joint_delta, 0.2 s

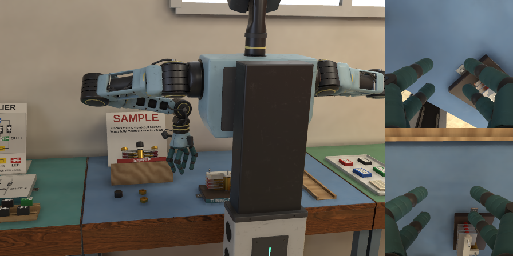R joints 61 76 -78 133 -103 78 56, 344 -240 158, 0 9 -100, -100 -1 0, 50, tips 18 -33 131, 19 33 131, -19 33 131, -19 -33 131. L joints 73 62 -104 138 -115 75 30, 280 170 109, -4 -4 -100, 64 -77 1, 36, tips 19 26 131, 19 -26 131, -19 -26 131, -19 26 131. Torso joints 757. Base. Camera -1187 435 666, 95 -19 -26, -19 -98 2

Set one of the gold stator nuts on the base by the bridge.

R500499500500499501500501i500500500m500500500r500500500 L445640500510454431701501t500500500i500500500m500500500r500500500 B500500500
